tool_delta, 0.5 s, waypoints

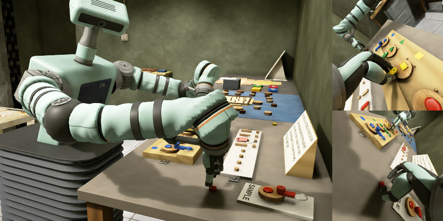R 104 295 569, 0 100 0, 38 0 92, 15, tips 14 20 91, 14 58 92, 5 36 62. L 104 275 917, 0 100 0, 32 0 95, 11, tips 13 -27 104, 21 -50 106, 6 -51 105. Base. Camera 1118, 0 23 97, 100 -1 0

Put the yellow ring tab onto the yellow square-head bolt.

R500500500500500500501t500500500i500500500m500500500 L500500504500500500489t501493498i499506498m500504498 B500500500
